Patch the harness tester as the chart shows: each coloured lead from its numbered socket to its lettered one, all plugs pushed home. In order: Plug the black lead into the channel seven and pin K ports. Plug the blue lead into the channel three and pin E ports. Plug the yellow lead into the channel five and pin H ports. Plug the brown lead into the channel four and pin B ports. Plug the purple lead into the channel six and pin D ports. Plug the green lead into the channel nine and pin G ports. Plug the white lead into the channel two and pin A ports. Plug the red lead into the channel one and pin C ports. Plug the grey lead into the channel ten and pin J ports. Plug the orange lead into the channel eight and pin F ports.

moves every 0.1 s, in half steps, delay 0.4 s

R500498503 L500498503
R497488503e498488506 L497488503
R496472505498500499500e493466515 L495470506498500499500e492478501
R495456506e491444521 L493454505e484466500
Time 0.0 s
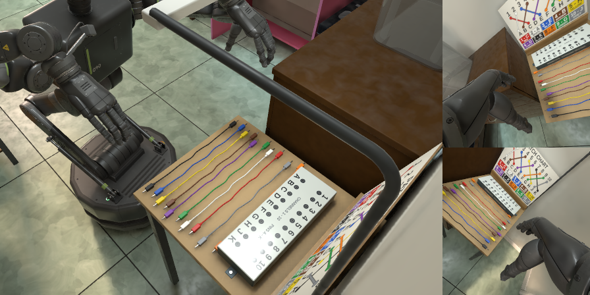C552 R436652390500600500584500446096t515488623i521606624m504606625r487607622l472604602e337610389 L519648449500600500416500554096t515512623i521394624m504394625r487393622l472396602e506653519

R496456505e496436517 L496456505e483466496
R500470503e504448511 L502472501e485480493
R504490498502500501500e506472505 L506494499502500501500
R504502498 L506506499
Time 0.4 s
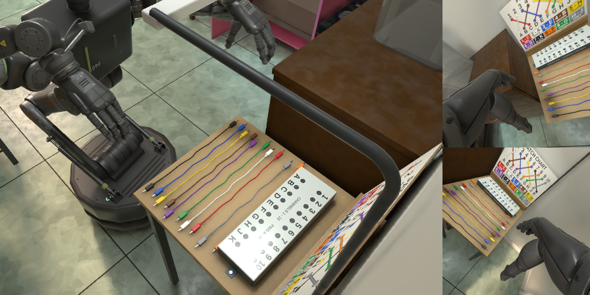C552 R436649390500600500584499446096t515488623i521606624m504606625r487607622l472604602e336608391 L519645449500600500416500554096t515512623i521394624m504394625r487393622l472396602e506651519

R503502500 L503504500
hold
hold
hold
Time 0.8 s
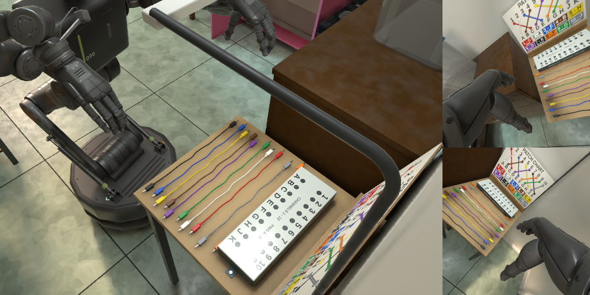C552 R436644390500600500584500446096t515488623i521606624m504606625r487607622l472604602e336597394 L519640449500600500416500554096t515512623i521394624m504394625r487393622l472396602e503646519

hold
R497498497500502500500
R489498491501506498500
R481500482504512498500
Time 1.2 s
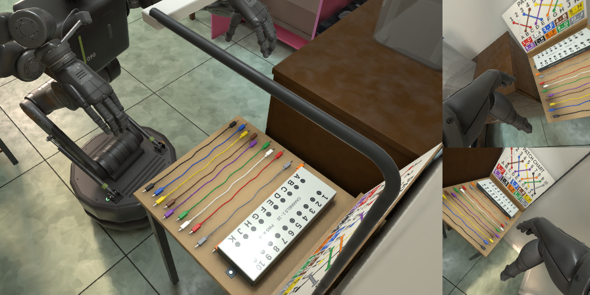C552 R436645390500600500584500446096t515488623i521606624m504606625r487607622l472604602e336598393 L519640449500600500416500554096t515512623i521394624m504394625r487393622l472396602e503646519

R472504474508516496500
R464510468509520495500
R459514464511524493500
R453520462514528496500e459538493
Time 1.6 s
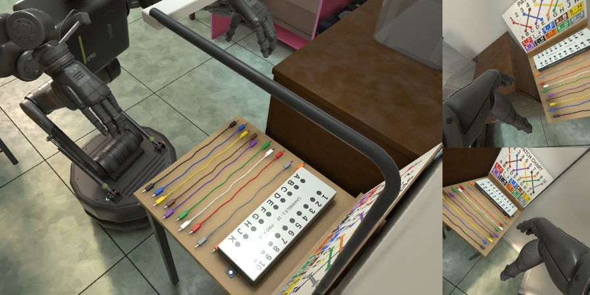C552 R435645388501600501583500444096t515488623i521606624m504606625r487607622l472604602e335598393 L519641449500600500416500554096t515512623i521394624m504394625r487393622l472396602e503646519

R453528462518530494500e458546492
R452538467521530494500
R456546472522530495500
R462554477525528495500
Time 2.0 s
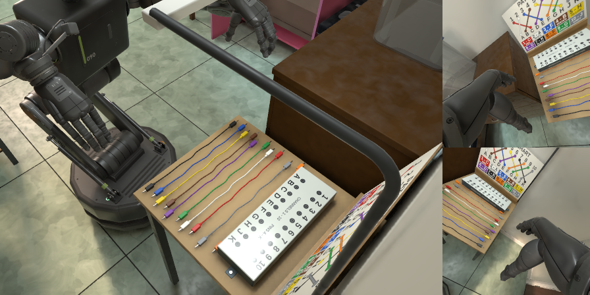C552 R428647381505600508573502432096t515488623i521606624m504606625r487607622l472604602e329605391 L519640449500600500416500554096t515512623i521394624m504394625r487393622l472396602e503646519

R470562486527528496500e476586475
R483570499528524497500e490592471
R496572512530522498500e501592470
R509574523528516500500e517594467
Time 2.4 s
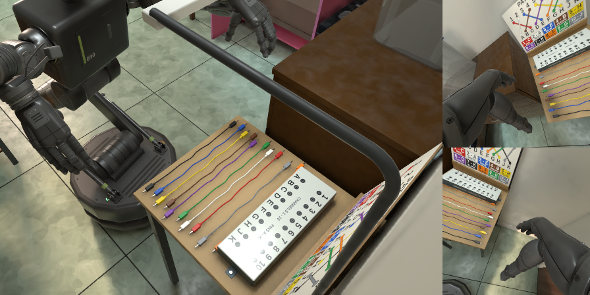C552 R419656374513597522557511419096t515488623i521606624m504606625r487607622l472604602e320617389 L519640449500600500416500554096t515512623i521394624m504394625r487393622l472396602e503646519

R524572537526512503500e533592462
R535568549523508506500e550588461
R544562559519504508500e566580461
R551552567514500509500e576566464
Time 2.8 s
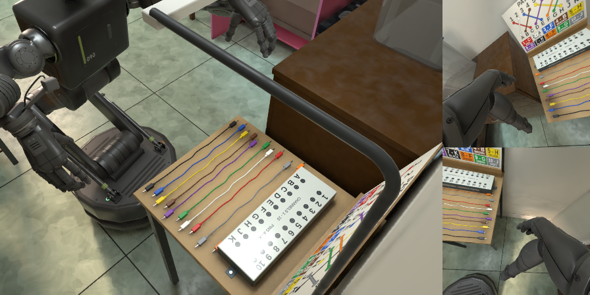C552 R416671375521590539543527414096t515488623i521606624m504606625r487607622l472604602e317635383 L519640449500600500416500554096t515512623i521394624m504394625r487393622l472396602e503646519

R556542574508496509500e592548466
R555538581503494513500e596536467
R552526579497492513500e602520472
R546520576490490512500e606506478
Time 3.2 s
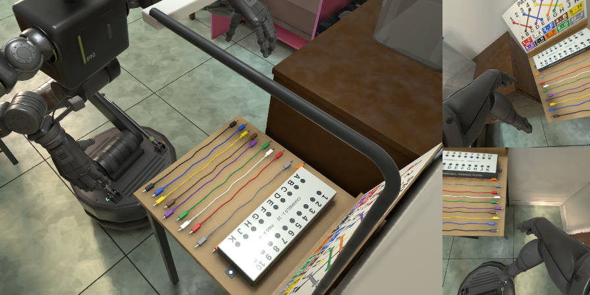C552 R424685385520583552538542418096t515488623i521606624m504606625r487607622l472604602e326653376 L519640449500600500416500554096t515512623i521394624m504394625r487393622l472396602e503646519

R541516570484490510500e605492485
R535510562480492509500e604478492
R528506554475492508500e598468497
R523502547471494507500e596458503
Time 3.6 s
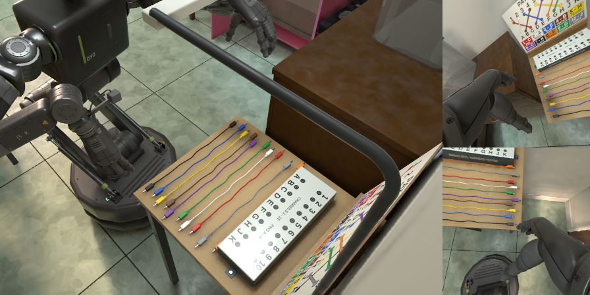C552 R435692401510584553538546420096t515488623i521606624m504606625r487607622l472604602e346661369 L519640449500600500416500554096t515512623i521394624m504394625r487393622l472396602e503646519

R518500538469494506500e586454508
R514496527469496503500e574454511
R510496519470496502500e564448516
R510494513472498500500e555452514
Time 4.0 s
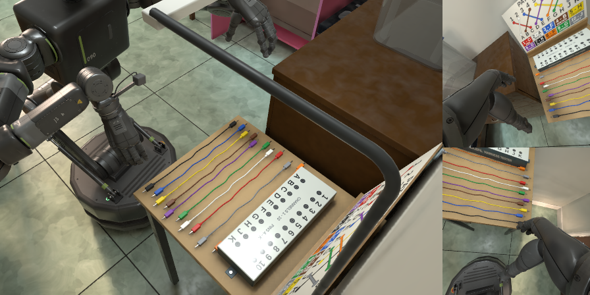C552 R442695412502592540540536416096t515488623i521606624m504606625r487607622l472604602e367657367 L519640449500600500416500554096t515512623i521394624m504394625r487393622l472396602e503646519

R508492506473498499500e546456517
R505492504477498500500e537460517
R503490503481500498500e530466517
R502494501486500499500e523474513
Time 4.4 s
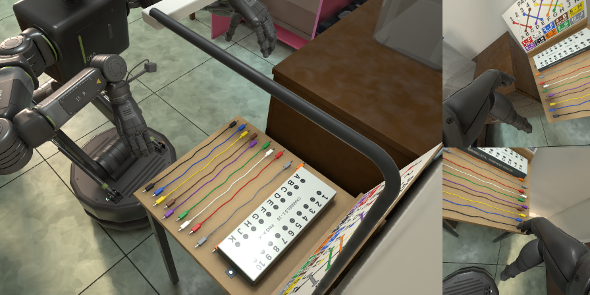C552 R445695416498598519542518411096t515488623i521606624m504606625r487607622l472604602e383647369 L519640449500600500416500554096t515512623i521394624m504394625r487393622l472396602e503646519

R500494500488500498500
hold
hold
hold
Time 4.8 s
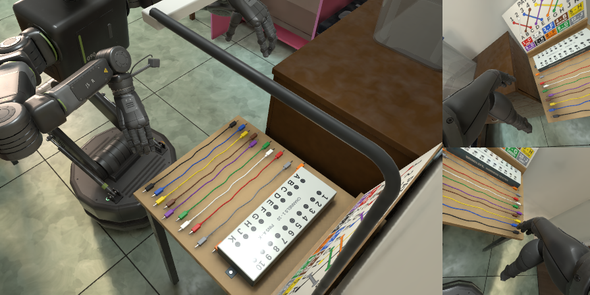C552 R446694416500600504542504409096t515488623i521606624m504606625r487607622l472604602e391639372 L519641449500600500416500554096t515512623i521394624m504394625r487393622l472396602e503646519

hold
hold
hold
R499496502
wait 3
B501499501
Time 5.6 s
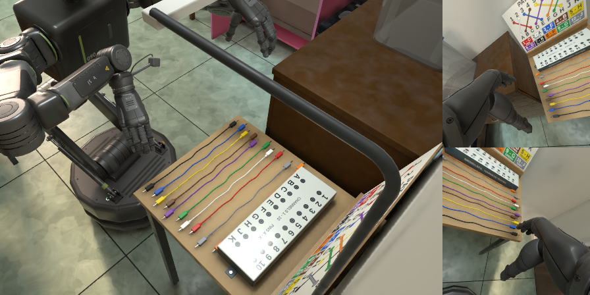C552 R446693416500600500542500409096t515488623i521606624m504606625r487607622l472604602e393637373 L519640449500600500416500554096t515512623i521394624m504394625r487393622l472396602e503646519

B505493504
R499498502 B513483509
B522472514
B529462519
B535455523
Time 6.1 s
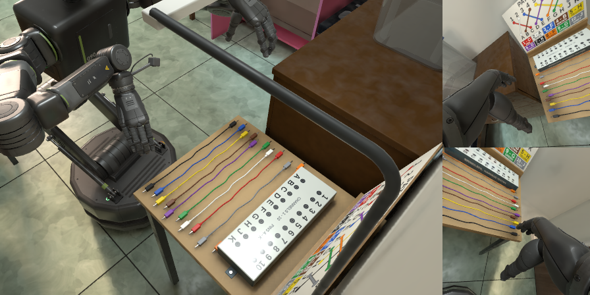C552 R446693416500600500542500409096t515488623i521606624m504606625r487607622l472604602e393637373 L519640449500600500416500554096t515512623i521394624m504394625r487393622l472396602e503646519

B539450526
B540449527
B539451527
B536454525
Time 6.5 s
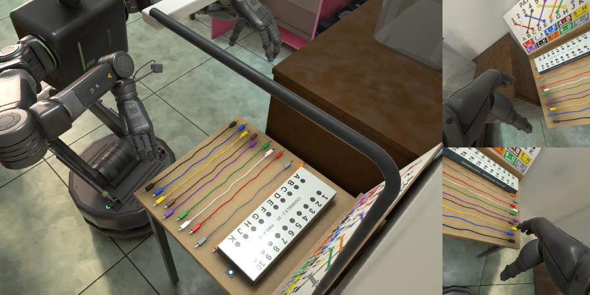C552 R450693406500600500546500411096t515488623i521606624m504606625r487607622l472604602e399637361 L522640442500600500414500551096t515512623i521394624m504394625r487393622l472396602e503646510

B532459522
B525467517
B518477512
B509488506
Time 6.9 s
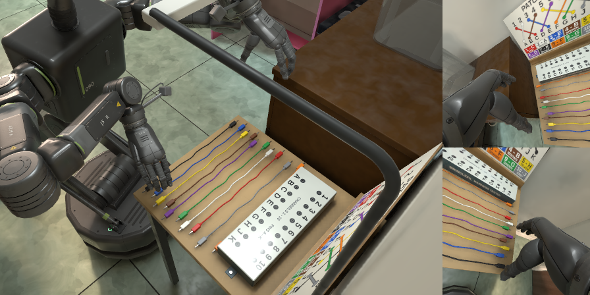C552 R461693384500600500552500415096t515488623i521606624m504606625r487607622l472604602e413637336 L530641425500600500410500544096t515512623i521394624m504394625r487393622l472396602e505646493

hold
hold
hold
hold
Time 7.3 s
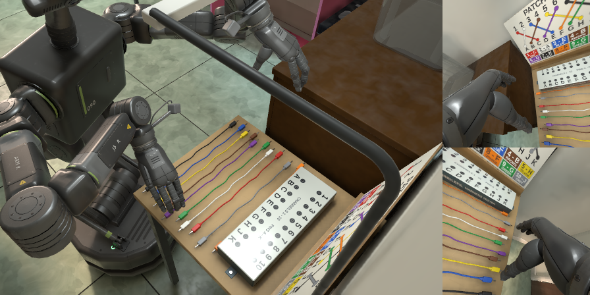C552 R469693370500600501557501418096t515488623i521606624m504606625r487607622l472604602e424636320 L535641415500600501408500539096t515512623i521394624m504394625r487393622l472396602e507646482

hold
hold
hold
hold
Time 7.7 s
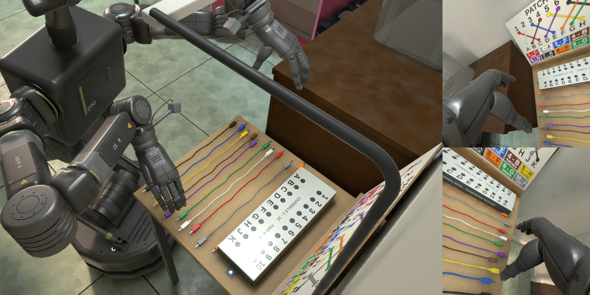C552 R469693371500600500557500418096t515488623i521606624m504606625r487607622l472604602e425636319 L535640416500600500408500538096t515512623i521394624m504394625r487393622l472396602e508646481

hold
Li499500500m500508500r500503501
Li497500500m500530494r500525500l501510505
Li495500500m501553474r501555484l504540505
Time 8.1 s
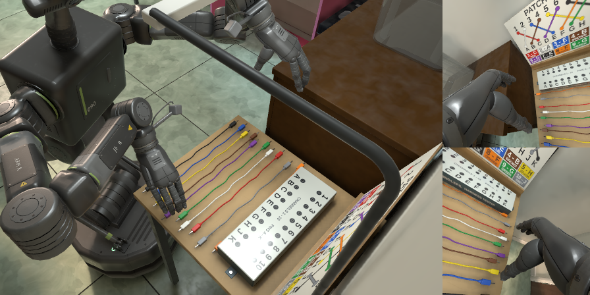C552 R469693370500600500557500418096t515488623i521606624m504606625r487607622l472604602e424637319 L536641415500600500408500539096t515512623i521394624m504394625r487393622l472396602e508646481

Li495500500m502551453r502558458l507562483
Lm502529457r502537446l506551456
Lm501509476r501512463l503524456
Lm500501492l500502474
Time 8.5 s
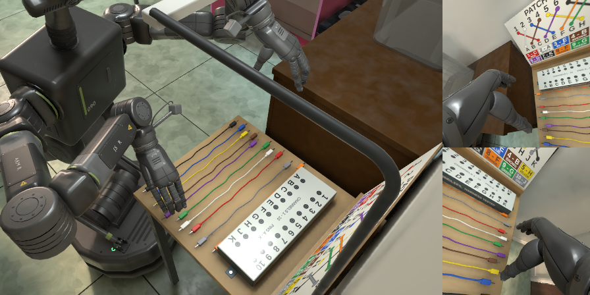C552 R469693370500600500557500418096t515488623i521606624m504606625r487607622l472604602e424637319 L535640415500600500408500539096t515512623i520394624m504406625r487401623l472398603e508646481

Lr501500496l500500494
Lm500500499l501500498
Ri499500500m500496500 Ll501500498
Ri497500500m500476497r500484501l500495502 Ll501500498
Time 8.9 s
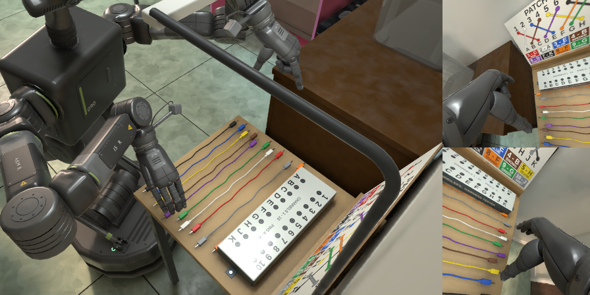C552 R469693370500600500557500418096t515488623i521606624m504606625r487607622l472604602e424637319 L535640415500600500408500539072t515512623i515395624m506456578r489460574l479462576e508646481

Ri496500500m501449480r500456492l502471507 Ll500499499
Ri495500500m502445456r502438465l506442491
Rm502466457r503453448l507442463
Rm501489474r502479458l505468455
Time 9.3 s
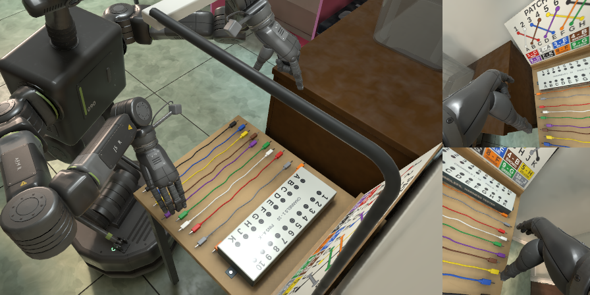C552 R469693370500600500557500418096t515488623i521606624m504603625r487606622l472604602e424637319 L535640415500600500408500539072t515512623i515395624m506456574r491460566l479462560e508646481

Rm501497491l501493470
Rm500499495l500501487
Rr500500498
Rt500502501i500494502r500501497 L499500502t500498501i500506502
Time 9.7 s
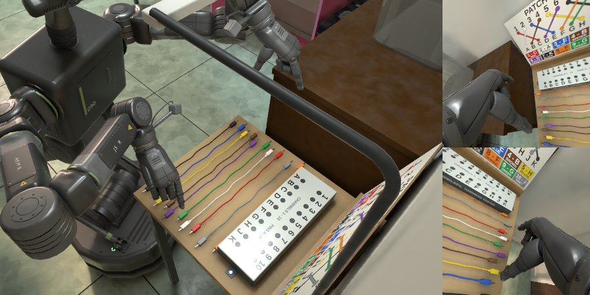C552 R469693370500600500557500418072t515488623i515605624m506545581r490540579l479539582e424637319 L535640415500600500408500539072t515512623i515395624m506456574r491460566l479461560e508646481

Rt500507502i500487502r500501497 L491512511500502500500t500493502i500513502e502508517
Rt500512501i500484501 L481530523500504500500t500488501i500516501e504516542
Rt500513501i500488500 L470556540501506498500t500487501i500512500e505524576
Ri500491500 L460576552501508498500i500509500e500524601
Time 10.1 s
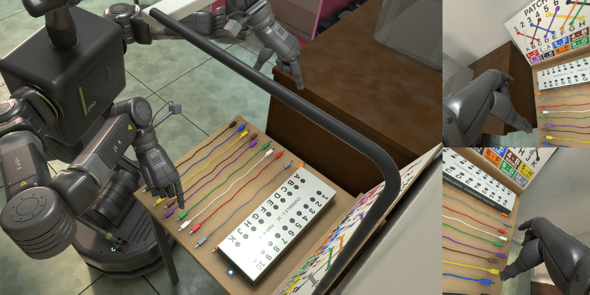C552 R469693370500600500557500418072t515488623i515605624m506543575r490539569l479539561e424637319 L535640415500600500408500539072t515512623i515395624m506456574r491460566l479461560e508646481

Ri500489500 L455586559502510501500i500511500e492520615
Rt500503498i500489500 L451588561502510501500i500511500e484512618
Rt500508499i500489499 L452590559502510501500t500498498i500511500e478522603
Rt500510500i500488500 L452592559502510501500t500493499i500512500e473538594
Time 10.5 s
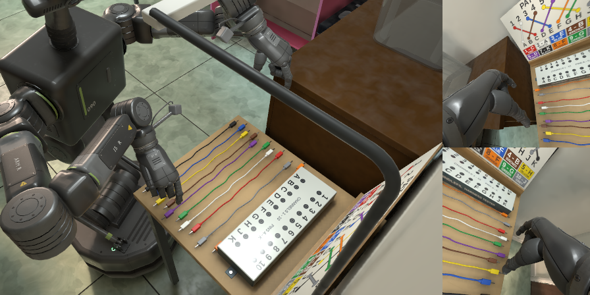C552 R469693370500600500557500418050t515501626i515588625m506543575r490540566l479539560e424637319 L531649420501600501409501541051t515500625i515412625m506456574r491460566l479461560e508649489

Rt500511500i500488500 L452590559500512500500t500490500i500513500
Rt500511500i500493500 L450588558501512498500t500489500i500506500
Rt500510500i500495500 L458574548503508500500t500489500i500505500
Rt500510500 L469552534502506501500t500489500
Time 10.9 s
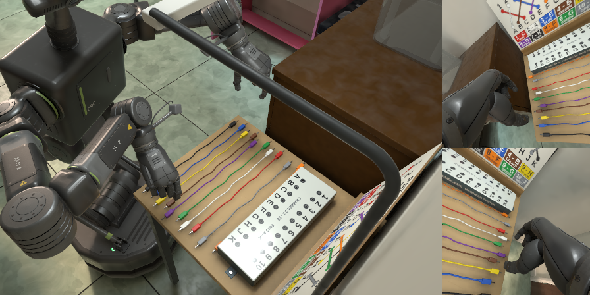C552 R469693370500600500557500418036t515508624i515574625m506543574r490540566l479539560e424637319 L522668432501600502412500548039t515495625i515426626m506456574r491460566l479461560e506653512

Rt500510500 L484528520t500489500
Rt500507498i501491497m500500499r500500499l500500499 L491510508t500497500i500503499
Rt500501500i500499500m500501500 L497500500t501488497i502514495m500500499r500500498l500500498
Rt500501500i500499500 Lt500496500i500500499m500500501r499500500l500500499
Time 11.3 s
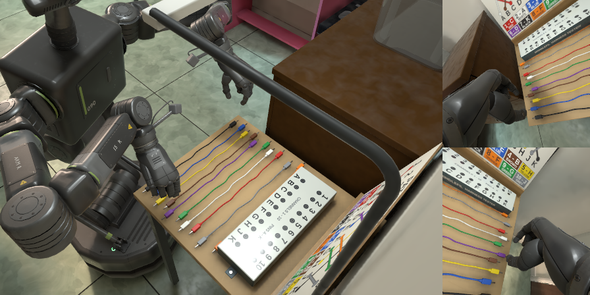C552 R469693370500600500557500418018t515521625i515565626m506543574r490540566l479539560e424637319 L513685443502600503416501554021t515482625i515435626m506456574r491460566l479461560e498662529

Rt501514497i502489497m500500498r500500498l500501499 Lt500493499i500503499m501500500
Rt500502500i500502500m500499500r500500501l501500500 Lt501485495i502511496m500500498r500500498l500500498
Ri499505501r500500501 Lt499501501i499495502m499500500r500500501l500500501
Rt499494502m500500501 L497496500t499505502m500500501r500500501
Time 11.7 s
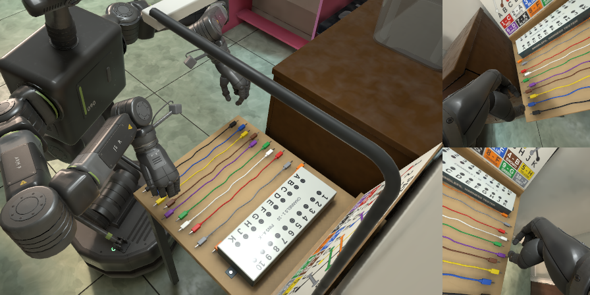C552 R469693370500600500557500418009t515528624i516560625m506544574r490540566l478539559e424637319 L512687445502600502416500555005t516471623i516444623m506456573r491460565l479461559e496663533

Li498489503
hold
hold
R490504510e506486508 L497502500507502495500
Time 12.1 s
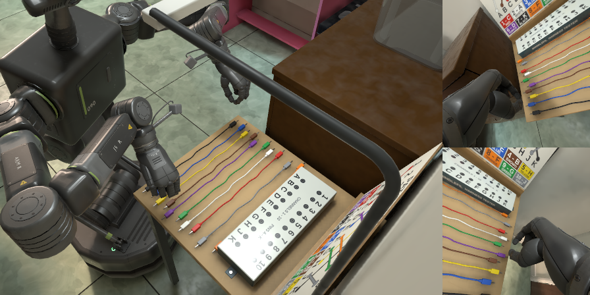C552 R469693370500600500557500418006t515532624i516561625m506543574r490540566l479539559e424637319 L512687445502600503416500555000t516465623i516444624m506456573r490460565l478461559e496663532

R481510520e514478514 L496510502513504490500
R477514525e519472521 L493520502521508484500
R478512524e518472520 L493526502529508480500
R486508517e513478513 L492530501532510477500
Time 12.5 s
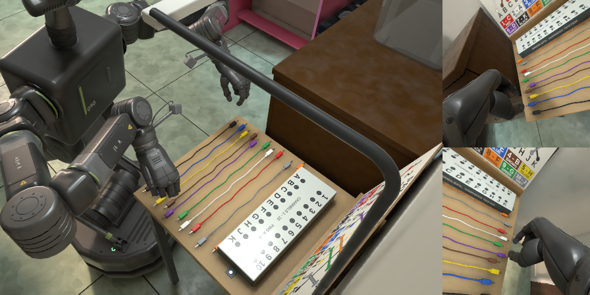C552 R469693370500600500557500418008t515530625i515563625m506544574r490540566l479539559e424637319 L512687445502600503416500555008t515470625i515437625m507456574r490460566l478461560e496663532

L492530501532510477500
L490530502532510477500
R498496499 L490528502532508477500
L489532504532510477500
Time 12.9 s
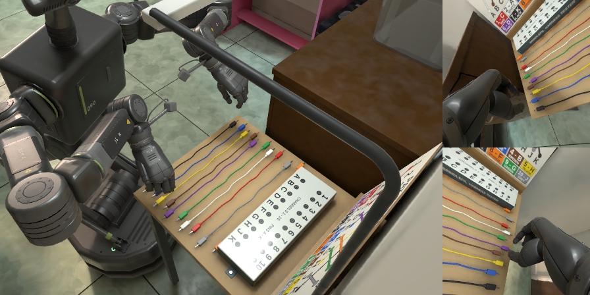C552 R465696375500600500557500418008t515530625i515563625m506544574r490540566l479539559e428631322 L512692446514597519419500559008t515470625i515437625m507456574r490460566l478461560e498664528

L492532504532510477500e513506459
L492534504533510478500e513502456
L492534504533510478500e518474450
L492532504532510477500e522438441
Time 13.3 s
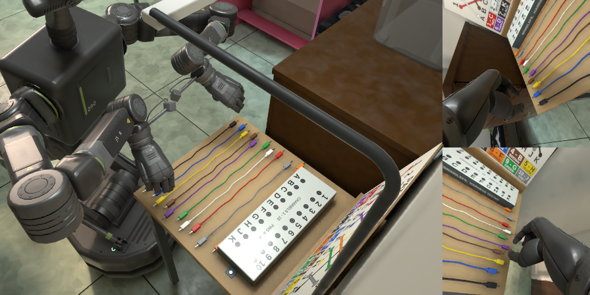C552 R465696375500600500557500418008t515530625i515563625m506544574r490540566l479539559e428630323 L511698447531587538423500564008t515470625i515437625m507456574r490460566l478461560e502666520

L493530505530508478500e522414425
L493526505525506482500e516422423
L493520505519504487500e509446438
L496510505511502493500e503474464
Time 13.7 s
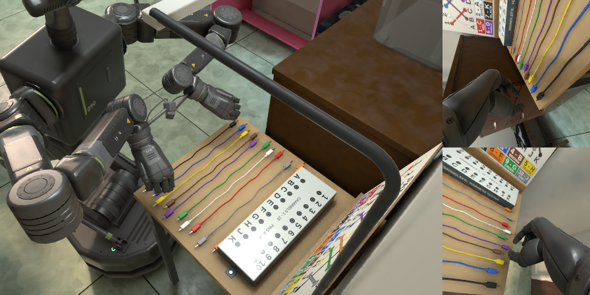C552 R465696375500600500557500418008t515530625i515563625m506544574r490540566l479539559e428630323 L510705449547570553428496569008t515470625i515437625m507456574r490460566l478461560e505665511

hold
hold
hold
hold
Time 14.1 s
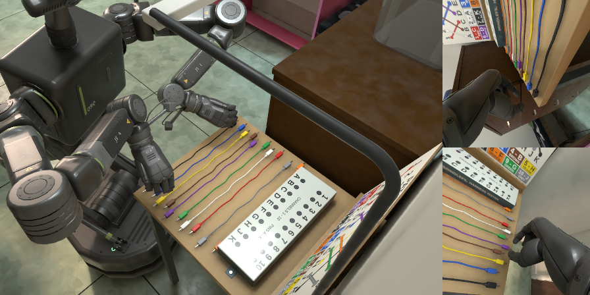C552 R465696375500600500557500418008t515530625i515563625m506544574r490540566l479539559e428630323 L509709450558554561430494572008t515470625i515437625m507456574r490460566l478461560e508651496

L498526499500502500500
L500550500
L499550502
L497532503
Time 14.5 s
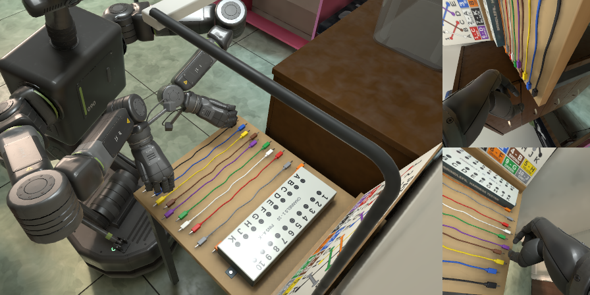C552 R465696375500600500557500418008t515530625i515563625m506544574r490540566l479539559e428630323 L509709450558553562430493571008t515470625i515437625m507456574r490460566l478461560e508649495

L493516505500494500500e500504487
L492508506500490500500e501494480
L493504505498488499500e501484473
L493508505500488500500e501484470
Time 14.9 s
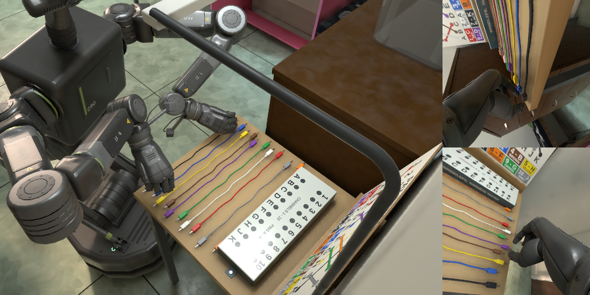C552 R465696375500600500557500418008t515530625i515563625m506544574r490540566l479539559e428630323 L510718450558553561431493572008t515470625i515437625m507456574r490460566l478461560e508654493

L496504505500492500500e499486479
L497500503
hold
hold
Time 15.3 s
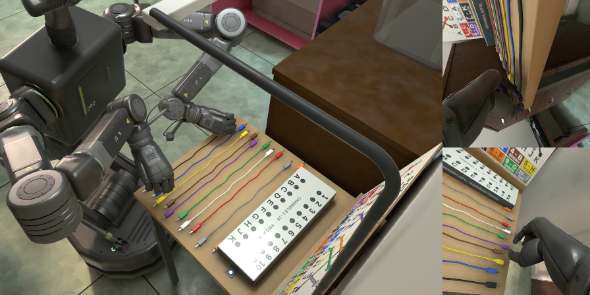C552 R465696375500600500557500418008t515530625i515563625m506544574r490540566l479539559e428630323 L508720451554553565426493567008t515470625i515437625m507456574r490460566l478461560e508654490

L499500502499498502500t500493500i501505500
hold
L499500502500498500500t500493500i501506500
Lt500494500i501507500
L497502503t501496499i501505499
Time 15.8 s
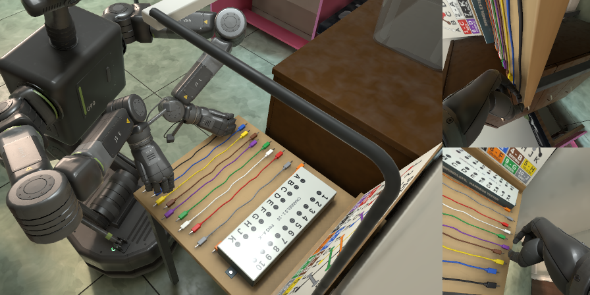C552 R465696375500600500557500418008t515530625i515563625m506544574r490540566l479539559e428630323 L508720451553553566425493565009t515470625i515436625m507456574r490460566l478461560e508652487

Lt501489496i502512496m500500498r500500498l501500498
Lt502482492i503519492m500500497r500500497
L497500503500500503500t502480492i504522491m500500497l501500497
L496490502495500506500t502480492i504523491m500500497r500500497l501500497
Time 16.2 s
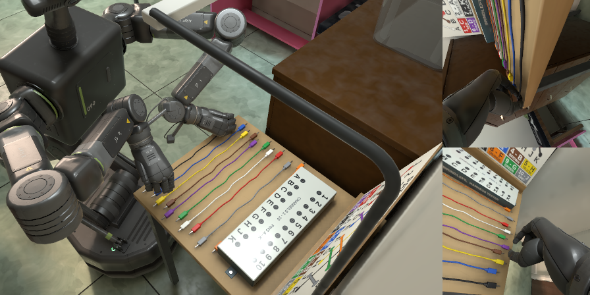C552 R465696375500600500557500418008t515530625i515563625m506544574r490540566l479539559e428630323 L508720451552553567424494564001t515464625i515439627m507456574r490460566l478461560e508653487

L493478502487500513500i504522491m500500497r500500497
L492466501478500518500t502483494i503519493m500500497r500500497l500500498
L492460501472498521500t501489497i502513496m500500497r500500497l500500498
L493468497468494520500t502491497i502511496m500500497l500500498
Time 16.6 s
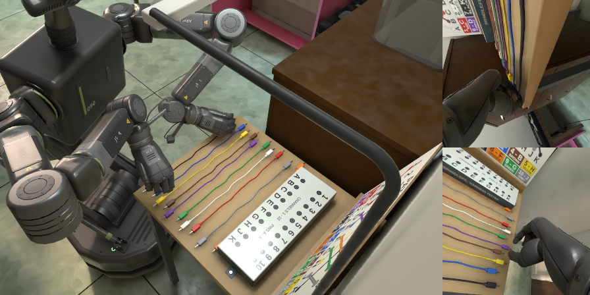C552 R465696375500600500557500418008t515530625i515563625m506544574r490540566l479539559e428630323 L508720451552554567424494564000t515461624i515440626m507456572r490460564l479461558e508653487

R499498502499500502500 L494478495465492521500m500500497r500499497l500499498e490484569
R495502506495498506500e515486517 L494484495465492521500m500500497l500499498
R493506512490496512500e528466533 L495484496465492521500m500500497r500499498
R488510518482494522500e541452554 L494486498466492519500
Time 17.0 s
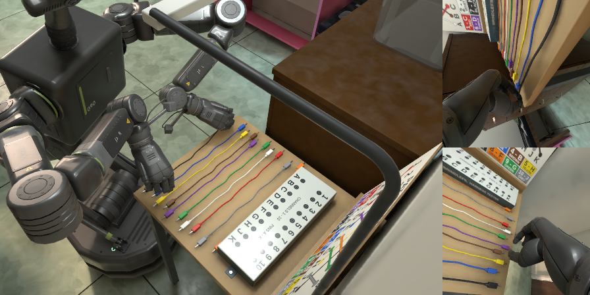C552 R465696375500600500557500418008t515530625i515563625m506544574r490540566l479539559e428630323 L506715451544568559424494565000t515462624i516441626m507456568r490460560l479461555e508648497

R485514524479494529500e552442579 L494486498465492521500i501510497m500499498r500499499l500499499
R483518527476492532500e556450584 L494490498465492521500
R484518526476492532500e553464587 L494490498465492521500
R483518525476492532500e550474587 L494488495466492519500t501490497i502511497r499499499
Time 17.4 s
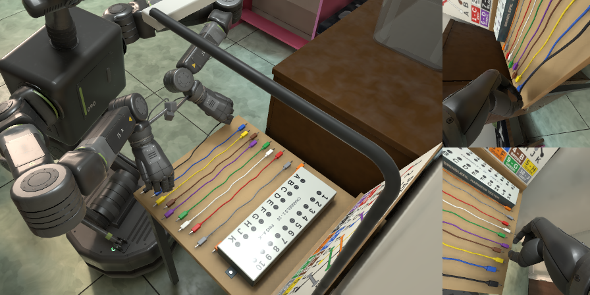C552 R464697376496600497558500419008t515530625i515563625m506544574r490540566l479539559e431627326 L505712449530585542421498562000t515463624i516441626m507456565r490459557l478460552e506646511

R481518523476494532500e548490580 L494488495466494519500t501489497i502512496
R481520523476492532500 L493488497465492521500t501490497i502511496r500499499
R481520523476492532500 L494490498465492521500
R481520523476492532500e546544558 L494490495465492518500
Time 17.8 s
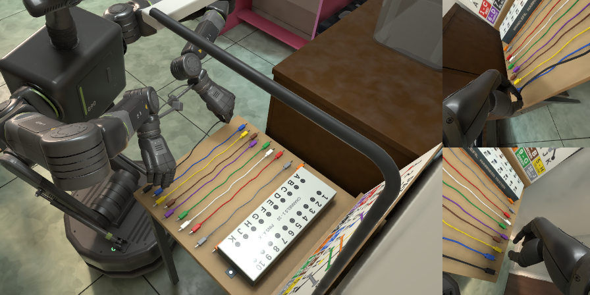C552 R460701381475595480562500422008t515530625i515563625m506544574r490540566l479539559e442617343 L503711448515597521418500557000t515463624i516440626m507455563r490458557l478459551e500647525

R480520525476492532500e545568547 L494490495465492518500i501510497
R480522525476492532500e542584537 L494490495465492521500
R481520523478492531500e533564545 L494490495465492521500
R483518517483494525500e521532553 L494490495466492519500
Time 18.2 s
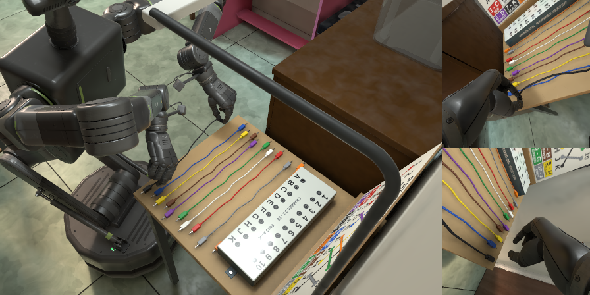C552 R456704385456582463566502425008t515530625i515563625m506544574r490540566l479539559e452618358 L502709446500600497415502552000t515463625i516441626m507455563r490457556l478459551e493650538

R487512513486496517500e513514547 L491492498466492519500
R492506506492498509500e507506526 L493494497472494516500
Re502502510 L495496496480496512500
L495496496489498507500
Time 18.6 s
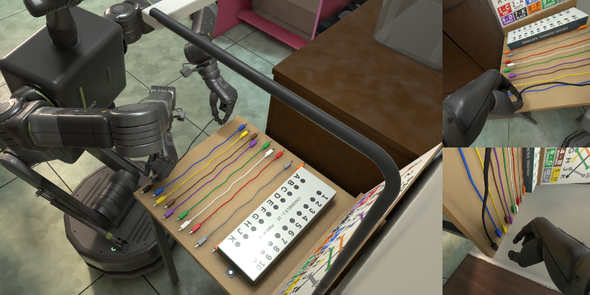C552 R452708390441562448569506428008t515530625i515563625m506544574r490540566l479539559e460632368 L501707444487595473412502547000t515463625i516440626m507455563r490457556l478459551e485652548

hold
hold
hold
hold
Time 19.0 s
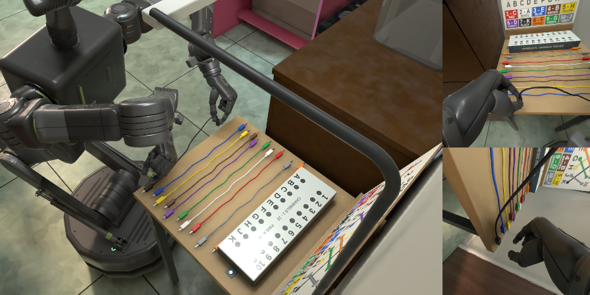C552 R450709392437553443570507429008t515530625i515563625m506544574r490540566l479539559e462634374 L499706443479587455410501543000t515463625i516440626m507455563r490457556l478459551e479654553

L498498499
R497498497
hold
R497500497
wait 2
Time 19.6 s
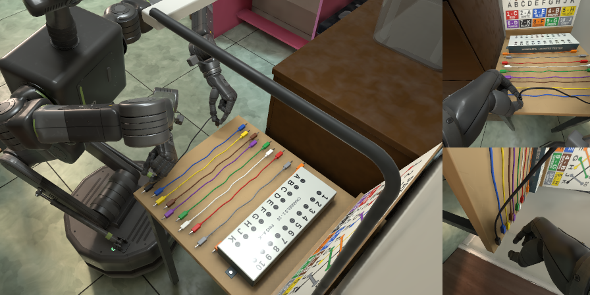C552 R450709391437554443570507429008t515530625i515563625m506544574r490540566l479539559e462634374 L499706443478585452409500542000t515463625i516440626m507455563r490457556l478459551e479654554

hold
R497524495
R495548493e508548496
R495548493e508552496 L498498499
